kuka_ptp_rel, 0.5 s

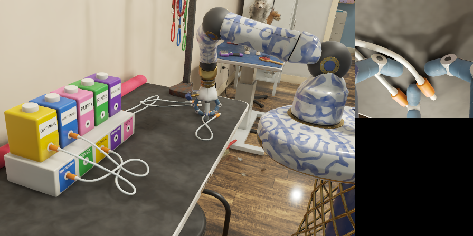R joints 23 76 -52 91 68 48 -3, 313 -440 1, -8 -8 -99, -10 -99 9, 30, tips 0 -23 132, 20 12 133, -20 11 133. Torso joints 584. Base. Camera 529 910 582, -6 -91 -40, -100 4 7

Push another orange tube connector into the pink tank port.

PTP_REL {A1 0.14, A2 0.14, A3 0.05, A4 -0.24, A5 -0.01, A6 0.00, A7 0.05}
GRIP(18.6)
SET_thumb({thumb_x 0.0, thumb_y 5.1, thumb_z -0.1})
SET_index({index_x -5.7, index_y -3.0, index_z -0.3})
SET_middle({middle_x 6.0, middle_y -3.9, middle_z 0.1})
